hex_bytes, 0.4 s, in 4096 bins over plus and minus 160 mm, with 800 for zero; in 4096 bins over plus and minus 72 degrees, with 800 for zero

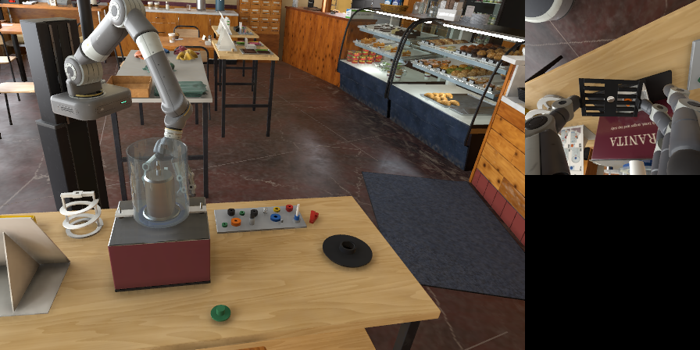R -301 669 1144, -13 94 -32, 96 4 -27, 101, tips 0 -66 176, 30 94 177, 0 59 178, -30 103 173. Base. Camera 787, 3 47 88, 100 -6 0

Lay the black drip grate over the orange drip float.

5D49959827127AC5AD6EF800800800800800800800800800800800800800800800
